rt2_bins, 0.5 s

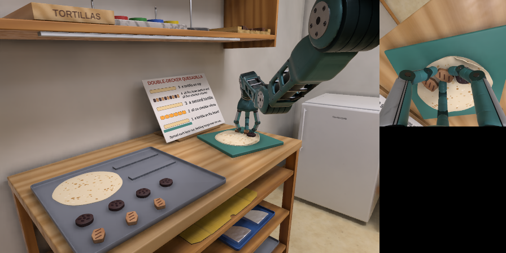R 477 -471 38, 0 0 -100, -41 91 0, 27, tips 0 -22 152, 19 11 152, -19 11 152. Base. Camera 13 546 384, 59 -76 -28, -79 -61 -3

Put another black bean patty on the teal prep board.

0 128 128 128 128 128 128 149 128 116 129 139 134 130 117 134 130 128 128 128
